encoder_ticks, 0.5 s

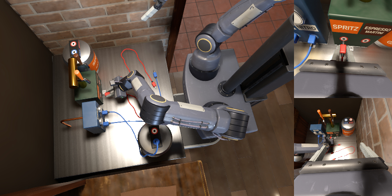R joints 44 -33 27 107 15 58 149, 370 -278 506, 67 6 -74, 9 -100 0, 110. L joints -18 77 21 84 60 -55 119, 595 -89 73, 74 2 -67, 3 -100 0, 19. Torso joints 581. Base. Camera 420 304 1142, -3 -30 -95, -99 13 -1
2544,1676,2350,3270,2222,2705,3745,110,1838,2928,2283,3003,2726,1426,3406,19,581,0,0,2048

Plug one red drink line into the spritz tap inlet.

2544,1677,2351,3270,2222,2705,3745,110,1841,2937,2282,2967,2738,1442,3377,0,581,0,0,2048
